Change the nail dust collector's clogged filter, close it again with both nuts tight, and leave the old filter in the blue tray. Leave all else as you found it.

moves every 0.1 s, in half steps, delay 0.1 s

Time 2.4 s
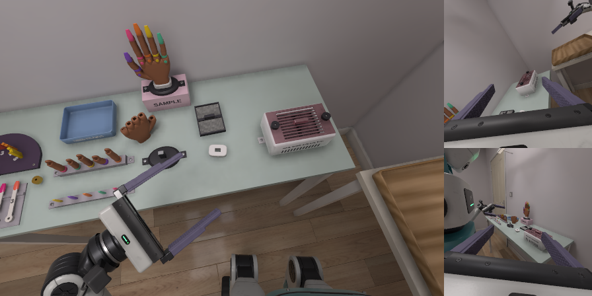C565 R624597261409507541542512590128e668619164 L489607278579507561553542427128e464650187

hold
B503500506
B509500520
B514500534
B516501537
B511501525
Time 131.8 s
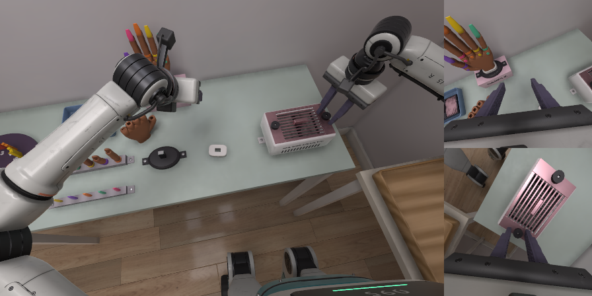C565 R579639337500600500433500574036e635582288 L475618343507583556599500487070e424572246

R500500500500382498500
R500500500500392498464
R500500500500432500500
hold
hold
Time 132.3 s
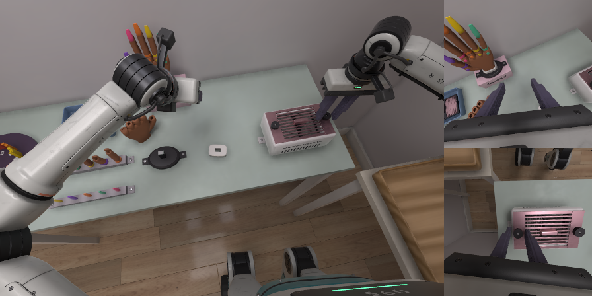C565 R579639337500600500400500497033e636581288 L475618343507583556599500487070e424572246

hold
hold
R500500500500508500500
R500500500500550500500
R500500500500594500500
R500500500500614500500
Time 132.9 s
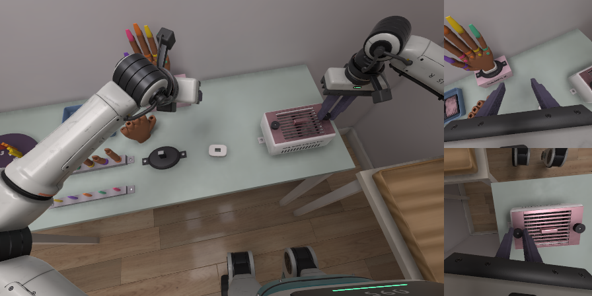C565 R579639337500600500401500514024e636581288 L475618343507583556599500487070e424572246

R502500500500618500500
R502500500500618500500
R502500500500618500500
R500500500500618500500
R500500500500618500500
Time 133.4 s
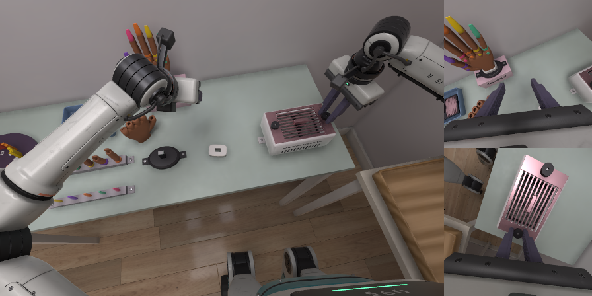C565 R579639337500600500468500595024e635582288 L475618343507583556599500487070e424572246

R500500500500618500500
R502500500500618500500
R502500500500618500500
R500500500500618500500
R500500500500618500500
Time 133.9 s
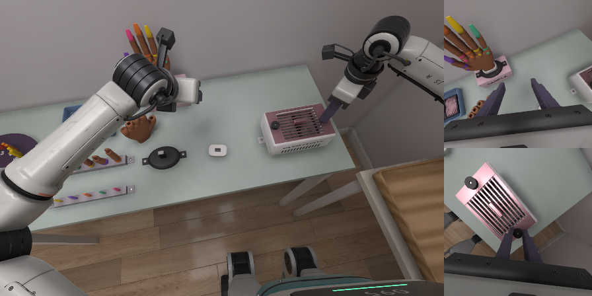C565 R579639337500600500571500570024e635583288 L475618343507583556599500487070e424572246

R500500500500618500500
R500500500500618500500
R500500500500618500500
R500500500500618500500
R500500500500618500500
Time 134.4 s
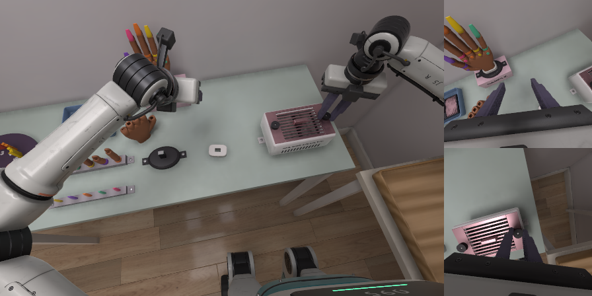C565 R579639337500600500594500466024e635585288 L475618343507583556599500487070e424572246

R500500500500618500500
R500500500500618500500
R500500500500618500500
R500500500500610500512
R500500500500568500500
